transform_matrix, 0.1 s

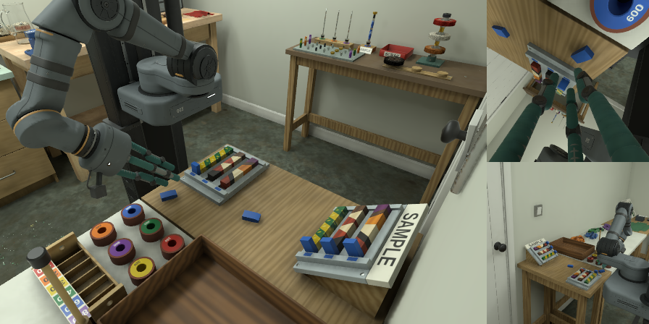R 307 -199 62, 22 67 -71, -33 -63 -70, 34. Base. Camera 829 -522 531, -52 61 -59, 76 64 -1
matrix: 0.918 -0.328 0.220 0.307 -0.387 -0.635 0.668 -0.199 -0.080 -0.699 -0.710 0.062; gripper: 0.034
base: 0.000 0.000 0.000

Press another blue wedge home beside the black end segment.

matrix: 0.688 -0.678 0.259 0.305 -0.632 -0.384 0.673 -0.210 -0.357 -0.627 -0.693 0.056
